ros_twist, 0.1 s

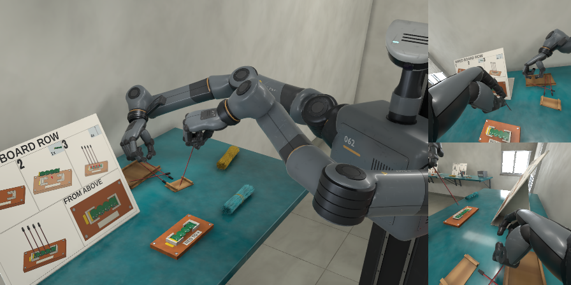R 484 -522 86, -23 53 -82, 86 50 8, 6, tips 17 30 108, 25 61 109, 6 44 74, -13 40 66. L 436 -297 237, -1 -35 -94, -88 45 -16, 0, tips 16 -39 123, 24 -53 125, 6 -45 64, -14 -42 57. Camera 935 705 764, -44 -79 -42, -89 46 5

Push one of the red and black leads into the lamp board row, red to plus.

right_twist: {linear: {x: 0.037, y: -0.029, z: -0.030}, angular: {x: -0.38, y: -0.25, z: 0.52}}
right_gripper: {position: 0.006}
right_thumb: {thumb_x: 0.000, thumb_y: 0.000, thumb_z: 0.000}
right_index: {index_x: 0.000, index_y: 0.000, index_z: 0.000}
right_middle: {middle_x: 0.000, middle_y: 0.000, middle_z: 0.000}
right_ring: {ring_x: 0.000, ring_y: 0.000, ring_z: 0.000}
left_twist: {linear: {x: 0.100, y: 0.164, z: -0.092}, angular: {x: 0.38, y: 0.60, z: -0.08}}
left_gripper: {position: 0.000}
left_thumb: {thumb_x: 0.000, thumb_y: 0.000, thumb_z: 0.000}
left_index: {index_x: 0.000, index_y: 0.000, index_z: 0.000}
left_middle: {middle_x: 0.000, middle_y: 0.000, middle_z: 0.000}
left_ring: {ring_x: 0.000, ring_y: 0.000, ring_z: 0.000}
